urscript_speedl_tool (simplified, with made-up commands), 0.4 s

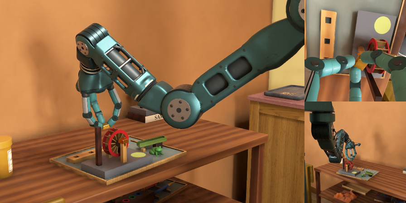R -133 291 1120, 16 98 12, 43 4 -90, 13, tips 0 -10 148, 16 9 152, -14 8 151. Camera 412, 0 21 98, 100 0 0

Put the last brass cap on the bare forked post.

speedl(in_tool([-0.009, 0.006, 0.019, -0.38, 0.17, -0.58]), a=5)
rq_move(255)
set_thumb([0.000, 0.000, 0.000])
set_index([0.000, 0.000, 0.000])
set_middle([0.000, 0.000, 0.000])
